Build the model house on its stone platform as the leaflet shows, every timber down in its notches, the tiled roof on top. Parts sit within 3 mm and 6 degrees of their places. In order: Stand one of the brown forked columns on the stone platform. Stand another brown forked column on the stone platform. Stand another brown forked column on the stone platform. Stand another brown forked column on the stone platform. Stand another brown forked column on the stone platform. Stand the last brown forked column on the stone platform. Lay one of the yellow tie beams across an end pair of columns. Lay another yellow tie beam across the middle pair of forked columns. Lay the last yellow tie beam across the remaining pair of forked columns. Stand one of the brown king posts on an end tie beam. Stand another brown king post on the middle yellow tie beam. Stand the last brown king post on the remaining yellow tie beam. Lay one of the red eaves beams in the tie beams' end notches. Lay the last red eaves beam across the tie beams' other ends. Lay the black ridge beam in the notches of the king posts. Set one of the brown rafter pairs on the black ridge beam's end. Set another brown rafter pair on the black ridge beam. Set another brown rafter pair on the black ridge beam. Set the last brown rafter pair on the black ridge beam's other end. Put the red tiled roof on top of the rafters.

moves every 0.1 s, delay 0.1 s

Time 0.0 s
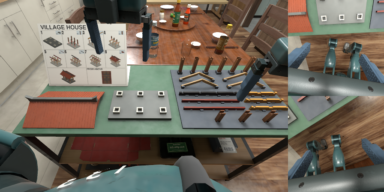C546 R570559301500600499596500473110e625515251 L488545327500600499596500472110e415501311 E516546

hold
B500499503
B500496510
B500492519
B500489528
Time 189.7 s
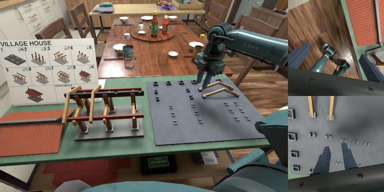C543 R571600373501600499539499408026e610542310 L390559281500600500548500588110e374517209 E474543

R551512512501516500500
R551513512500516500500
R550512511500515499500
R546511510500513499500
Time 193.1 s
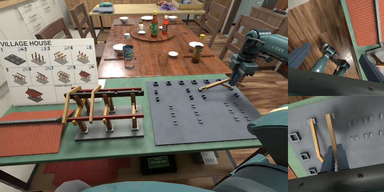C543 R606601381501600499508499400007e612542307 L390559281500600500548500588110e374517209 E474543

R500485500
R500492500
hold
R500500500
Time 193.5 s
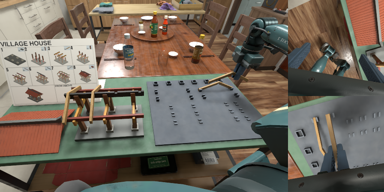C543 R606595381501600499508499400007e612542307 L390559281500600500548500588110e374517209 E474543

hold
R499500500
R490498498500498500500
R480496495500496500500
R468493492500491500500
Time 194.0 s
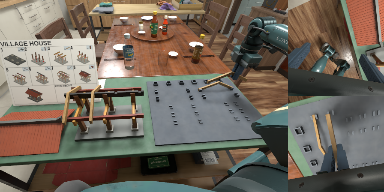C543 R602594380501600499512499401007e613542306 L390559281500600500548500588110e374517209 E474543

R458491489500486500500
R453490488500483500500
R451489488500481500500
R450489488500481500500
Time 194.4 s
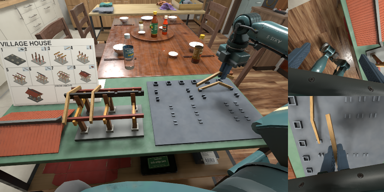C543 R581590375502600500536499407007e612541307 L390559281500600500548500588110e374517209 E474543

R450489488499482501500
R450490487499482501500
R450490487500481500500
R450489488500482500500
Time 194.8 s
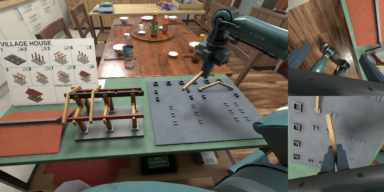C543 R559585369501600500561499421007e607542313 L390559281500600500548500588110e374517209 E474543

R450489488499482500500e480497520
R450490488500482500500e477497521
R450490488500482500500e475497521
R451490488499481500500
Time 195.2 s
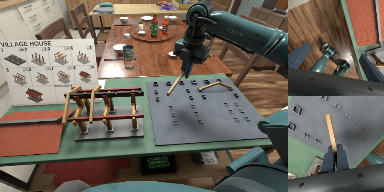C543 R536581364502600500581499441007e596541323 L390559281500600500548500588110e374517209 E474543

R451489488500481501500
R450490488500482501500
R450490488500482500500
R450494488500482500500e463488516 Le500500499
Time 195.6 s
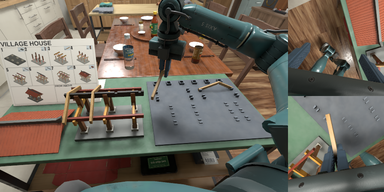C543 R514576358501600500594499466007e581540332 L390559281500600500548500588110e374517209 E474543

R450498488500482500500e462487513
R450500488500482501500e461493511
R450504488500482501500
R452508488500483500500
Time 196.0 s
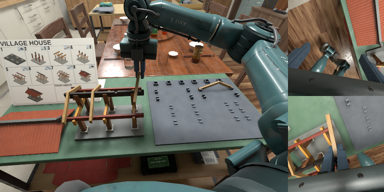C543 R491576353501600500600499494007e563535337 L390559281500600500548500588110e374516209 E474543

R457513489500485500500
R466514492500491501500
R477512495
R489507497
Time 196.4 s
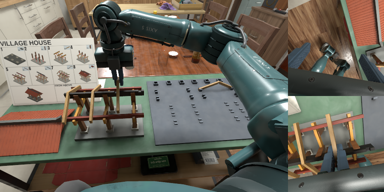C543 R476581349501600500600499509007e549538338 L390559281500600500548500588110e374516209 E474543

hold
hold
hold
R499505500
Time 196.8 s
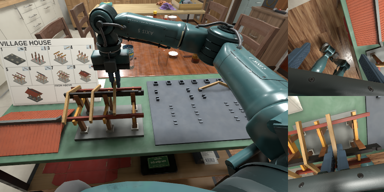C543 R475582349501600500600499508007e549538338 L390559281500600500548500588110e374516209 E474543

R499511500500501501500
R500512500
R501510500
R500508500
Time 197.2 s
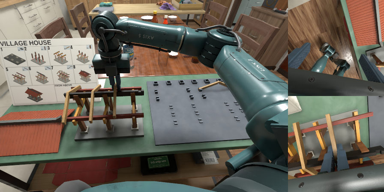C543 R475586349500600500600500507007e549540338 L390559281500600500548500588110e374516209 E474543

R500506500
R500505500
R500505500
R500505500
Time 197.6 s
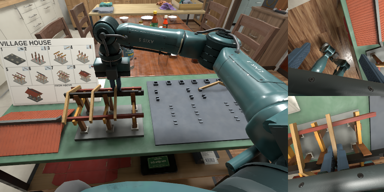C543 R475589349500600500600500507007e549541338 L390559281500600500548500588110e374516209 E474543

R500504500
R500502500
hold
hold
R500501500500500500514
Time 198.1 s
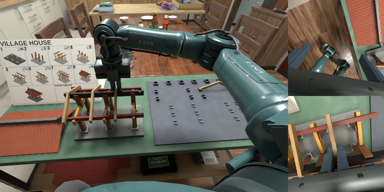C543 R475590349500600500600500508007e550542338 L390559281500600500548500588110e374516209 E474543

hold
hold
hold
hold
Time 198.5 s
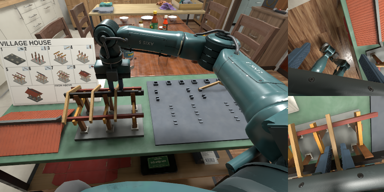C543 R475590349500600500600500508021e550542338 L390559281500600500548500588110e374516209 E474543

hold
R500490500
R500479500500500500505
R501472500
R503472501
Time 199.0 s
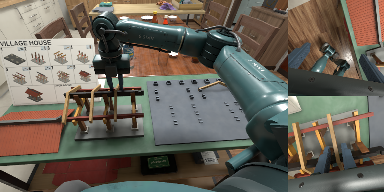C543 R475582349500600500600500507026e549538338 L390559281500600500548500588110e374516209 E474543

R511481504500502500500
R521492507500505500500
R533501511500510500500
R541507515500514500500
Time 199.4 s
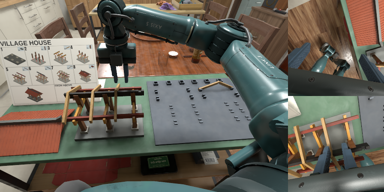C543 R484578352500600500600500499026e557537337 L390559281500600500548500588110e374516209 E474543

R546511517499517500500
R549512517499518499500
R550512517500518499500
R549513517500518500500
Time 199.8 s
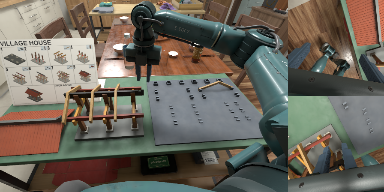C543 R506583359500600500596500472026e575540334 L390559281500600500548500588110e374516209 E474543

R549512518500518500500
R549512518500518499500
R549512517500518499500
R549512517500518500500e528499483
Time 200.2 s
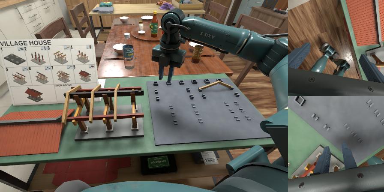C543 R528588367500600500585499447026e590542327 L390559281500600500548500588110e374516209 E474543

R549512518500519500500
R549512518500519500500
R548512517500518499500
R549512517500518499500
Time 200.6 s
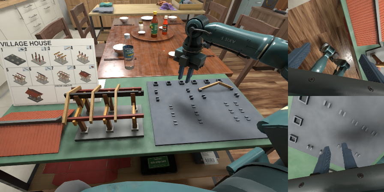C543 R550594375501600499566499425026e600543320 L390559281500600500548500588110e374516208 E474543

R549512518500518500500
R549512518500518500500
R548512517500518500500
R549512517500518499500
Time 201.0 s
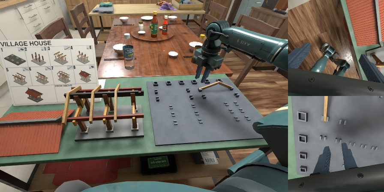C543 R572600383500600499542499409026e604544316 L390559281500600500548500588110e374516208 E474543

R549513518501518499500
R548513518501518500500
R546512517500517500500
R542511516500514499500
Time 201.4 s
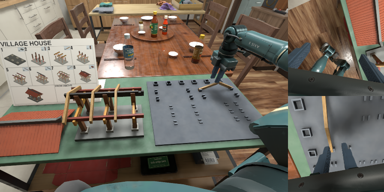C543 R594605391500600499516499401026e603545317 L390559281500600500548500588110e374516209 E474543

R534509512500508499500
R524506509
R511503506501500500500
R502501502
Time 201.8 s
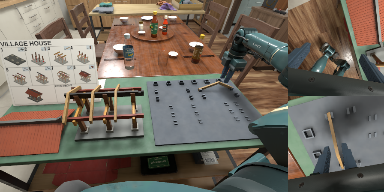C543 R605608395501600499508499400026e598547321 L390559281500600500548500588110e374516208 E474543

R500500500
hold
R500501500
R500508500
R500516499500500499500
